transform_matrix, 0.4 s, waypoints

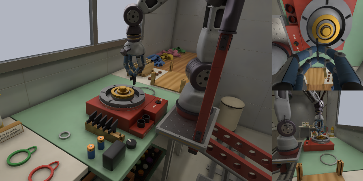R 579 105 207, -1 -16 -99, 100 0 -1, 0, tips 18 -8 146, 18 8 146, -18 8 146, -18 -8 146. Base. Camera 182 788 486, 44 -79 -43, -85 -52 6
matrix: -0.002 1.000 -0.012 0.579 0.987 0.000 -0.163 0.105 -0.163 -0.012 -0.987 0.207; gripper: 0.000; thumb: 0.018 -0.008 0.146; index: 0.018 0.008 0.146; middle: -0.018 0.008 0.146; ring: -0.018 -0.008 0.146
base: 0.000 0.000 0.000

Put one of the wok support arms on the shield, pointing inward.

matrix: -0.003 1.000 -0.013 0.600 0.985 0.001 -0.173 0.049 -0.173 -0.013 -0.985 0.184; thumb: 0.019 0.007 0.138; index: 0.018 -0.014 0.134; middle: -0.018 -0.015 0.133; ring: -0.018 0.015 0.133
